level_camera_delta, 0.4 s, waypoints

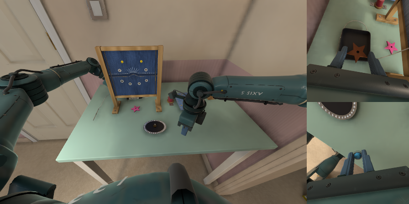R 130 369 250, 1 100 -1, 54 1 84, 21. L -175 369 555, 71 70 5, 4 3 -100, 54. Base. Camera 434, 0 66 75, 100 0 0

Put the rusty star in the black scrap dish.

R500500500500500500479 L533509508496496500490 B500500500
